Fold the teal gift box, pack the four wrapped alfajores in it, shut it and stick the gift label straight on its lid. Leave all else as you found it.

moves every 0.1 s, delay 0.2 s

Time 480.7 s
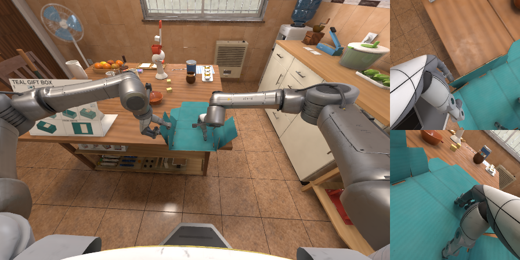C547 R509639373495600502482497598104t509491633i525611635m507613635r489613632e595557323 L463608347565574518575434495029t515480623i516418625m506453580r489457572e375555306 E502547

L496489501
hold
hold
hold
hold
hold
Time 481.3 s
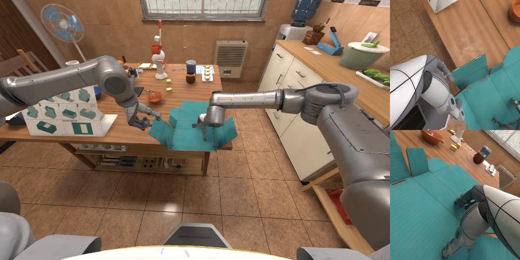C547 R509639373495600502482497598104t509491633i525611635m506613635r489613632e594557323 L457597347567573516574433495028t515480623i516419624m506453580r489457572e368547299 E502547

hold
L501500501
Rm500498501
hold
L501500500
Li500499501
Rm500498502 Lt499505505i499492507
Lt496516511i499481511
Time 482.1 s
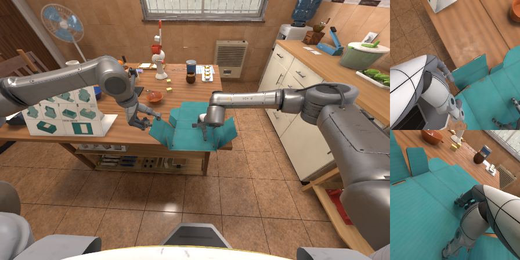C547 R509639373495600502482497598104t509491633i525611635m506613635r489613632e594557323 L457598347567573516574433495028t515480623i516419624m506453580r489457572e368548299 E502547

Lt495525510i500475508
Lt496522504i501480502
hold
Lt499506499
hold
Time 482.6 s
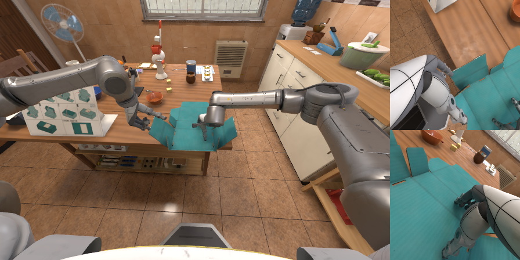C547 R509639373495600502482497598104t509491633i525611635m506613635r489613632e594557323 L457598347567573516574433495069t509506634i516389634m506453580r489457572e368548299 E502547

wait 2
Rm500498503
L501500501t500497501i500506502
L503502511497501503500t501493501i500510502
L505504522494503507500t501490501i500512501
L506505528493505508500t502490500i500511500
Rm500497501 L506505529493505508500t502491499i500509499
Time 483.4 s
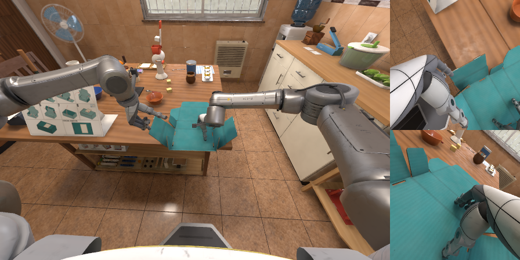C547 R509639373495600503482497598104t509491633i525611635m506613636r489613632e594557324 L457598349566574515575434496067t509507634i516394636m506453580r489457572e369548301 E502547

L506505529493504509500t501491500i500509500
L506506529493504509500t502491500i500510500
L507506528493504509500t502490500i500510500
Rm500498502 L507505528493504509500t502490500i500511500
Re498507500 L506506528493504509500t502490500i500511500e537492522
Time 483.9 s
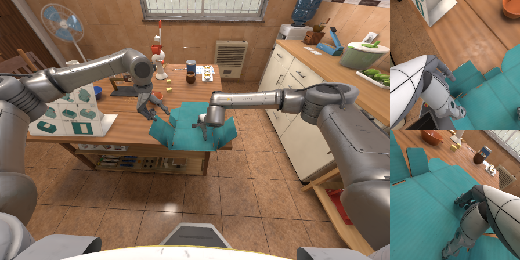C547 R509639373495600502482497598104t509490633i525611635m506613635r489613632e594557323 L460601363554584498584446497043t512491634i516411636m506453580r489457572e384549315 E502547

L506506528493504508500t501492500i500505500e539487521
L506506529493504508500t501493500i500505500e541486519
L506506529493504509500t500499500i500502500e546487518
L506506529494505509500t500493498i501513497m500500499r500500499
L506506527494505508500t500501500i500502500m500500501r500500499
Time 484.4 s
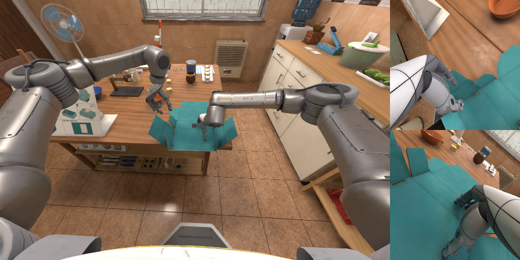C547 R509639373495600502482497598104t509490633i525611635m506613635r489613632e594557323 L462604376542589483590457498023t514478634i516423636m506453580r489457572e404544326 E502547

L505507524495504507500t500498501m500500501r499500500
L504508521496503507500t500499501i499496501r500500501
L503509516497502505500t500494499i500506499m500500499r501500500
L503511511498502504500t500498500i499500500m500500499r501500500
L501512506m500501500
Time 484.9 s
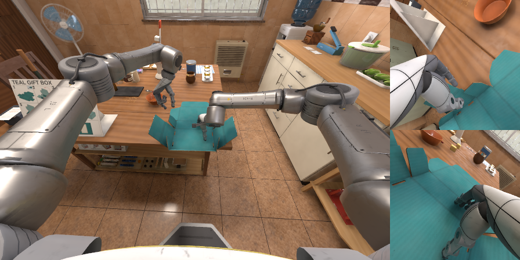C547 R509639373495600502482497598104t509491633i525611635m507613635r489613632e594557323 L464608390526591467595470495017t515474634i517427636m507453580r489457571e429544333 E502547

L500513503m500500501r499500500
Rm500498501 L500513500500500501500
L500513500i500499500
L500513500
L500513499
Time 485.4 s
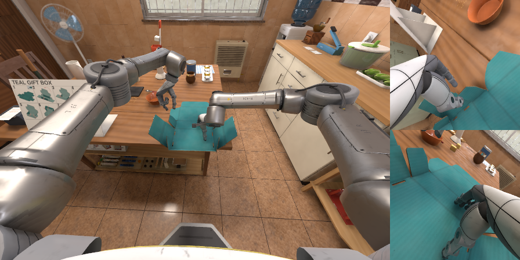C547 R509639373495600502482497598104t509491633i525611635m507613635r489613632e594557323 L464614394522591464596474494015t515472634i516428636m507453580r489457571e438548334 E502547

L500508499
hold
Rm500497502
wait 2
Rm499497503
hold
L499500499
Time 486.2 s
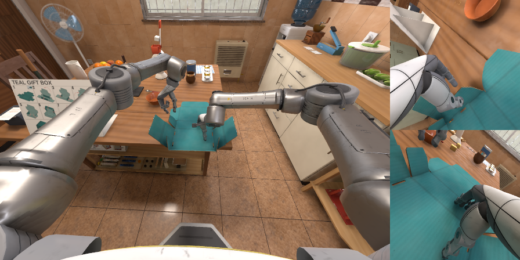C547 R509639373495600502482497598104t509491633i525611635m507613635r489613632e594557323 L464619394522591464596474494015t515472634i516428636m507453581r489457571e439551334 E502547

hold
hold
hold
L500514499t501496500i500503500
L500527499t501494500i500505500
Rm500497501 L500526500i500505500
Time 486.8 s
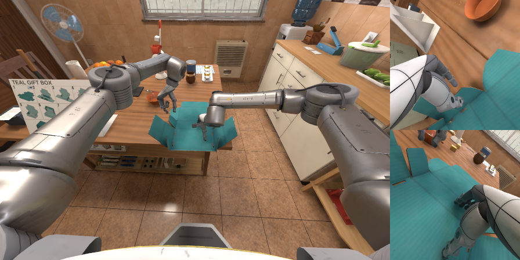C547 R509639373495600502482497598104t509491633i525611635m506613636r489613632e594557323 L464619393522591464596474494015t515472634i516428635m507453581r489457571e439551334 E502547

L499515500t501495500i501506500
L500507499t501496500i501506500
L500502499t501496500i501506500
Lt501496500i500506500
Lt501496500i500506500
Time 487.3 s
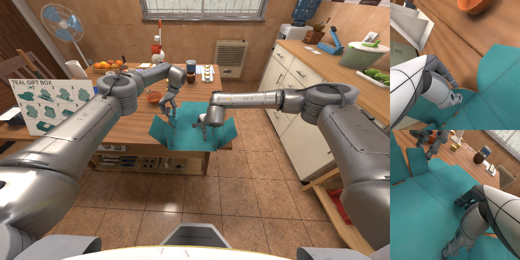C547 R509639373495600502482497598104t509491633i525611635m507613635r489613632e594557323 L464629393522591464596474494005t516465634i517434636m507453581r489457571e441557334 E502547

L500500499t501496500i501506499
Lt501496500
L501500499t500499499
Lt501487495i502514495m500500498r500500499
Lt503476489i505526488m500500496r500500497
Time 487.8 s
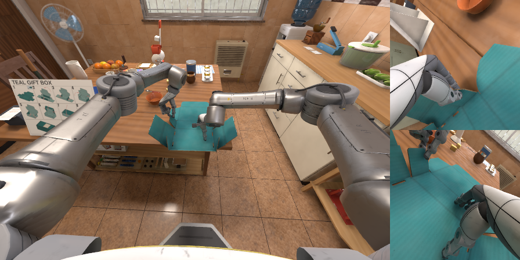C547 R509639373495600502482497598104t509491633i525611635m507613635r489613632e594557323 L464629393522591464596474494000t517459635i518443636m507453581r489457571e440557334 E502547

Lt504468484i507533482
Lt504469485m500500497r500500497
Rm499497502 Lt504469485m500500497r500500497
Lt504469485m500500497r500500497
Lt504469485m500500497r500499497
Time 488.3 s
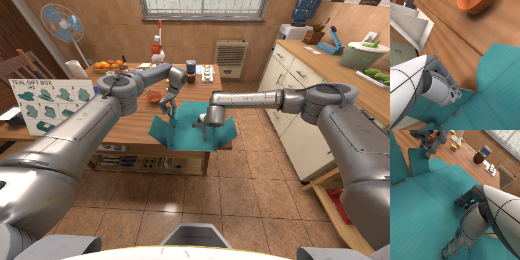C547 R509639373495600502482497598104t509491633i525611635m507613635r489613632e594557323 L464629393522591464596474494000t517457634i518445635m507453576r489457568e441557334 E502547

Lt504469485m500500497r500499497
Lt504469485m500500497r500499497
Li506531482m500500497r500502503
Rm500497503 Lr499501507
hold
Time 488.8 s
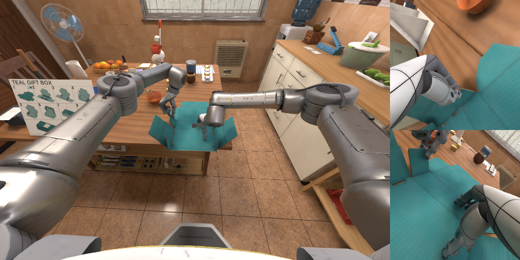C547 R509639373495600502482497598104t509491633i525611635m506613635r489613632e594557323 L464629393522591464596474494000t517457634i518445635m507453571r489456563e441557334 E502547

Lr499500507
Rm500497502 Lr500501505
Lr500502504
Lr500502503
hold
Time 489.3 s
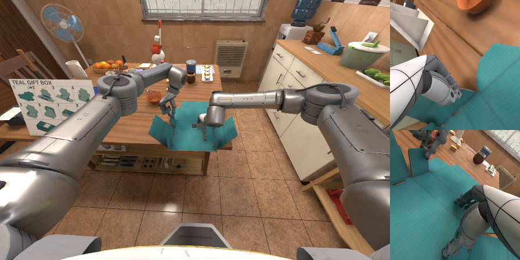C547 R509639373495600503482496598104t509491633i525611635m506613636r489613632e594557323 L464629393522591464596474494000t517457634i518445635m507453569r488457573e441557334 E502547

Rm500497501
hold
hold
R501488498t501507502i500498500m500496500r500497499
R501467496t502510501i500495500m500493500r500493499
R500457491499500501500t502510500i500493499m500491499r500491500
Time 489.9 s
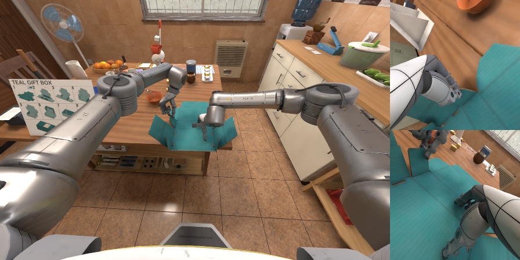C547 R509639372495600502482497598104t509492633i525611635m507613635r489613632e594557323 L464629393522591464596474494000t517457634i518445635m507453569r488459576e441557334 E502547

R499462480501501501500t501509500i500495499m500490500r500490500
R499474468502501501500t501509500m500490500r500490500
R499486460503502502500t501505500i500495499m500490500r500490500
R499492455504502502500t501503499i500493499m500495500r500495500
R498494453505502502500t500499500i500502500m500500501r500497500 L501499498
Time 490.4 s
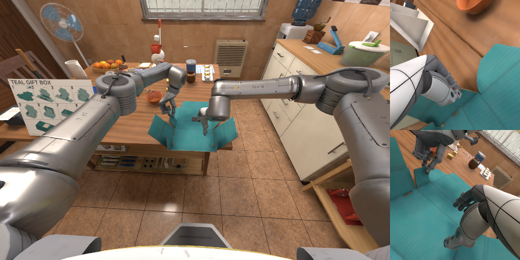C548 R509622362493600503484496599075t512508634i524600636m507597635r489598631e599546321 L464629393522591464596474494000t517457634i519445635m507453569r488459576e440556333 E502547

R498495453505503502500t501518499i500493501m500494500r500498500
R498496454505503502500t500502500i500497500m500498500
R498500460506502502500i500498500m500498500
R498506468507502501500i500499499m500501500
R498515481509503500500
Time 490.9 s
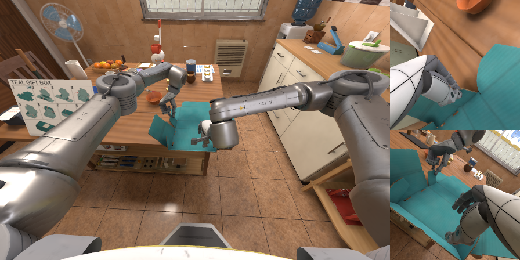C548 R508619341489599512489486598057t513518634i524592636m507590635r489592631e600547320 L465629393522591464596474494000t517457634i519445635m507453569r488459576e440556333 E502547

R498522493510503500500
R499527501510503500500
R499529506510502499500e469500510
R499527510508501499500e453469517
R499522514505501499500e449460516
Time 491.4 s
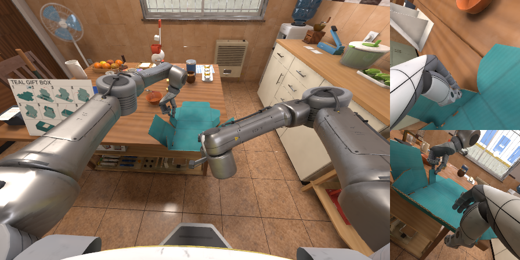C548 R508628334488595529494470595064t512511634i524591635m507591635r489592631e593559322 L465629393522591464596474494000t517457634i519445635m507453569r488459576e441556333 E502547

R501520515e459472510
R502519515e469481505
R502517511e475490503
R501513506e479493502 L500499498
R501507503493499500500e493484500
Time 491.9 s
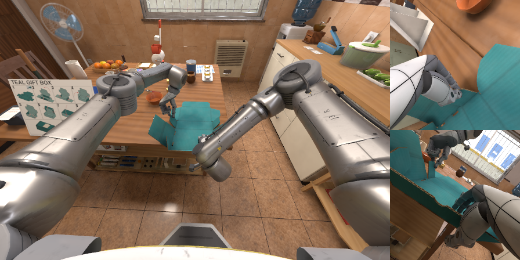C548 R508642342489592537495463593064t512511634i524591635m507591635r489592631e571546328 L465630393522591464596474494000t517457634i519445635m507453569r488459576e441556333 E502547

R502503504485497500500
R503501505480496500500m500500503
R503500504478496501500m499501504
R503501503478496501500m499502505
R503501503478496501500m499504505
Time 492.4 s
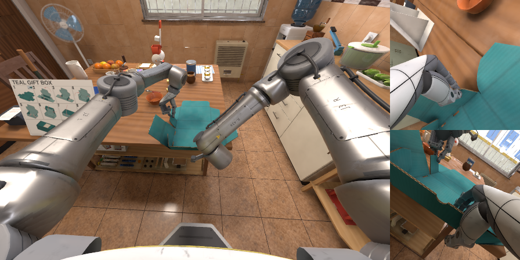C547 R508641345488597520491478597063t512511634i524591635m507589632r489592631e569534329 L465629393522591464596474494000t517457634i519445635m507453569r488459576e441557334 E502547

R503502503478497501500t500500501m499506506
R503502503477497501500m499507506
R503503502477497500500m498509506r499501501e489481496
R502504503478497500500t500501500m498510505e492490498
R502504504479498500500m498511505e508508501
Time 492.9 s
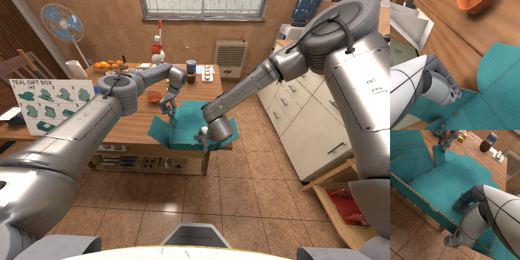C547 R509638346489598486485512598063t512510634i524591635m507586634r489591631e572518325 L465629393522591464596474494000t517457634i519445635m507453569r488459576e441557334 E502547

R501504505480498501500m498513504r499502501e529529504
R502505502485498501500t500502500m498515504r499504501e532534505
R503506499491499502500t501505500m498517503r500505501e520526504
Rt501507500m499518502r500506501e512519503
Rt501508500m499519502
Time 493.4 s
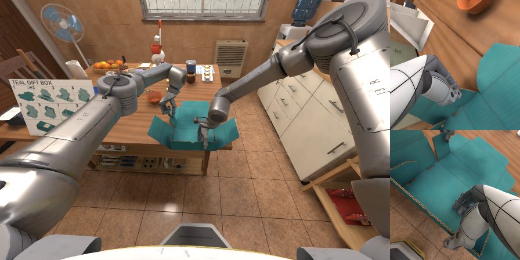C547 R509635348491591460482537591066t511505634i524591635m506585636r488589631e575518324 L465629393522591464596474494000t517457634i519445635m507453569r488459576e441557334 E502547

Rt501509500m499520501r500506501
Rm499521501r500506501 L501499499501500500500
Rt501508500m499522500r500507501 L504494492505499499500
Rt501508500m499522500 L507488484510497498500
Rm499521501 L509486478513496497500
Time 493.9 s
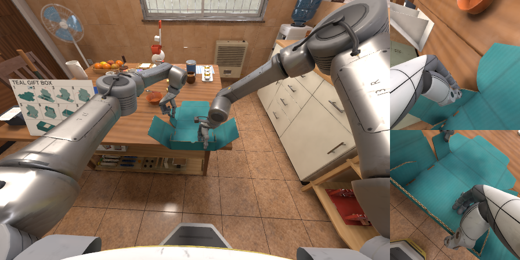C547 R509635348490591460482538591064t512509634i524591635m506587636r489590631e576518324 L465629393522591466596474494000t517457634i519445635m507453569r488459576e440557334 E502547

Rt501507500m499520501 L510487475514496496500
Rm500520501 L510491474514496496500
Rt501507501r500506501 L511494473514496495500
Rm500520501 L510498472514495495500
L508502471514495495500
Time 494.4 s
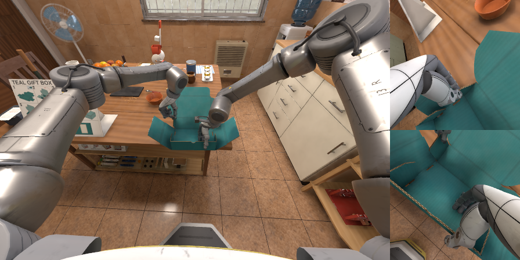C547 R510635348490591460482538591063t512511633i524591635m506590635r489591631e577518324 L469624383528596493596472494000t517458634i519445635m507453569r488459576e418549331 E502547

Rm500520501 L507506471515495495500r501502503
L506509472515495495500
Rm501521501r499506502 L505512475514495495500r500502504
L506513478512496496500r500502504
L505511486507498497500i504524488r500501504
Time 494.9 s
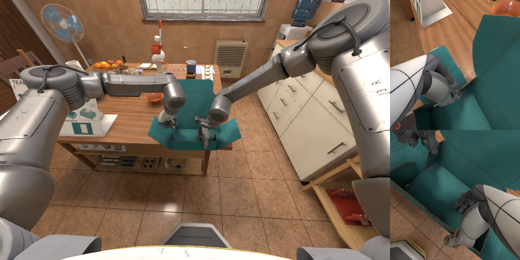C547 R510635348490591460482538591064t512511634i524591635m506591635r489592631e577518324 L472625371533592523594468494000t517459634i519444635m507453569r489461579e405547327 E502547

R500510497496499501500m501520501 L504508493r500501504
Rm501519502r499506501 L503505497
L502505499499501499500
L502505500
hold
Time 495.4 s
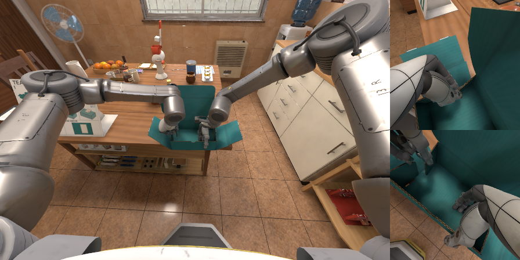C547 R510635349491591460482537591064t512511634i524591635m506592635r489592632e577518324 L473629366535587536594465494000t517459634i518444635m507453569r488463585e404550326 E502547

Lr501501504
Rm501518502r499506500
R499509497t501506500 Lr501501504
R499502497 Lr500500504
R499492497 Lr500500505
R499478498m501516501r499503500 Lr499499506
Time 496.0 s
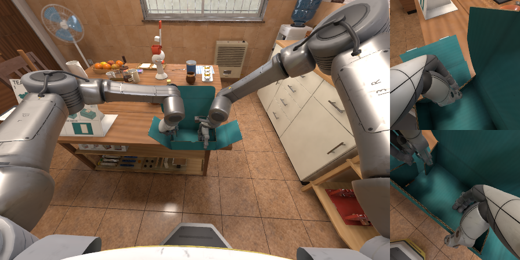C547 R510635349490591460482537591064t512511634i524591635m506592635r489592632e577518324 L472629366535587536594465494000t517459634i518444635m507453569r489465588e403550327 E502547

R500465498t500502500m500508500r500496500
R500456497t500498499m500488499r501495500
R500455497t499495500m499484499e513480488
R499470498t499495500m499487498r501498499
R499488499m500494499
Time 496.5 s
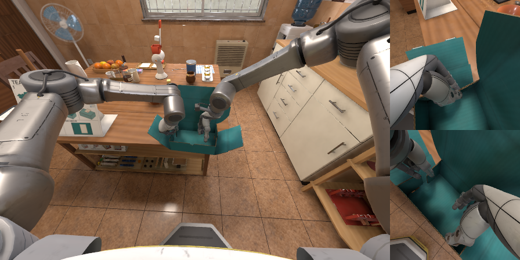C547 R509619347490590458481540590064t513515634i524591635m507601637r488593632e583512320 L473629365535587535593465494000t517459634i518445635m507453569r489466592e403549326 E502547

hold
Rm500499500
hold
R500500500
R506497501499506500500t500503500i501496500m500497500r500497500
R517490504497518500500t501506500i501493500m500493500r500493500
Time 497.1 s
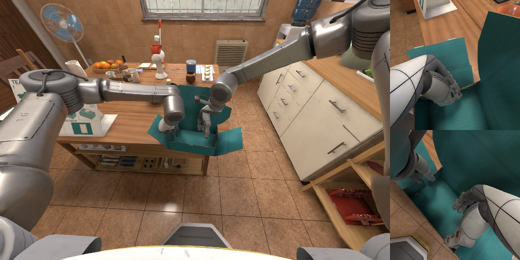C547 R509613347490590457481541589064t512511634i524591635m506591635r489592631e585508317 L473629365535587535593465493000t517459634i518445635m507453569r489466592e403549326 E502547

R526485505496527501500t501509500i500490500m500491500r500490500
R530484505495530501500t502510500i500490500m500490500r500489500e515484486
R530484506494530501500t502510500i500490500m500490500r500490500e513485486
R530484506494530501500t502510500i500490500m500489500r500490500e518492487
R532487505494530501500t502509500i500489500m500489500r500490500e526500487
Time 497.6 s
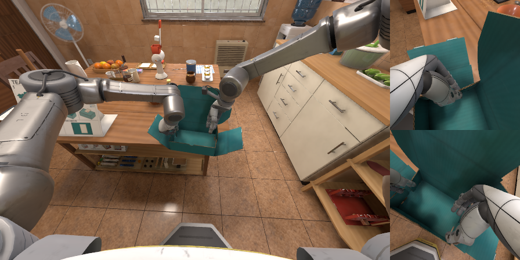C547 R517609349476588458507545589048t513518634i525582635m506583635r489583631e591502312 L473629365535587535593465493000t517459634i518445635m507453569r489466592e403549326 E502547

R534490505495530503500t502509500i500489500m500489500r500489500e531506487
R537494505495529505500t501509500i500496500m500495500r500496500e535511485
R540498504495529506500t500503500i500497500m500496500r499496500
R541501504495529507500t500503500e535514482
R542502504495529508500t500504499i499497499m500498499r500498500e538518479
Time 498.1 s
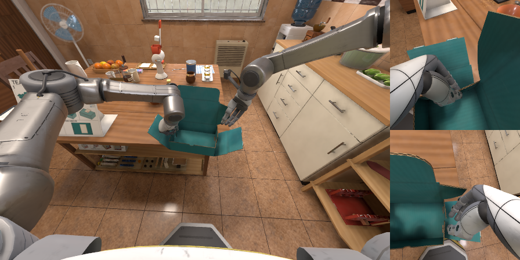C547 R535601353448581472553556564014t516535634i525565635m506565636r489566631e606501304 L473629365535587535593465493000t517459634i518445635m507453569r489466592e403549326 E502547

R542504504496529509500t500500501i500499500m500499500
R541506503496528509500t500501500m500499500
R537508503497525508500t500507498i500496499m500497499e527518481
R530512502497522507500t500501500i499500500m500501500e522520486
R523516502498517505500i500501500m500501500
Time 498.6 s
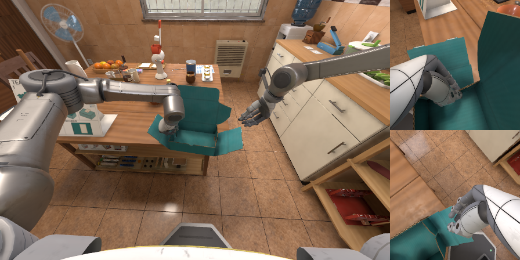C547 R554602356429571497567568528009t516537634i525563635m506563635r489564631e624508291 L473629365535587535593465493000t517459634i518445635m507453569r489466592e403549326 E502547

R515520501499512503500i500502501
R508525500499508502500
R501529500
R497531500500501500500
R496532500
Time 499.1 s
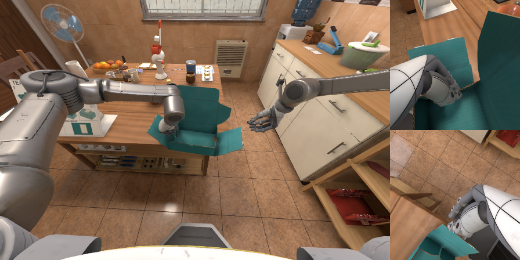C547 R568613359425563519565576502008t517539635i525563635m506563635r489564631e632517287 L473629365535587535593465494000t517459634i518445635m507453569r489466592e403549326 E502547

R497526499
R498513499
hold
hold
hold
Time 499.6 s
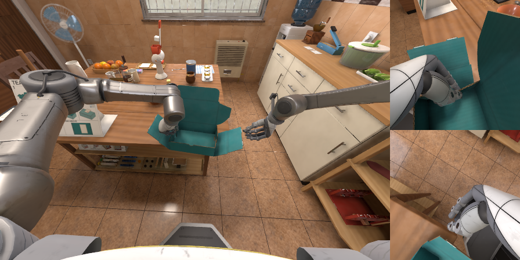C547 R567627359425563519564577501008t517538635i525563636m506563635r489564631e630524293 L473629365535587535593465494000t517459634i518445635m507453569r489466592e403549326 E502547

hold
hold
R498499500
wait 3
R500501485500504500500t500497500i500503500m500503500r500502500
R499503470500509500500t499494500i500506500m500506500r500506500e507496489
